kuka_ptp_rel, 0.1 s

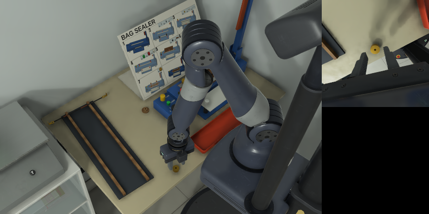R joints -41 40 127 -1 13 62, 258 170 46, 0 0 -100, -35 -94 0, 40. Torso joints 532. Base. Camera -176 714 1185, 44 -47 -76, -73 -68 0

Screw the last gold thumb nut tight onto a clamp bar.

PTP_REL {A1 0.09, A2 1.36, A3 -0.25, A4 -0.10, A5 -1.11, A6 0.01}
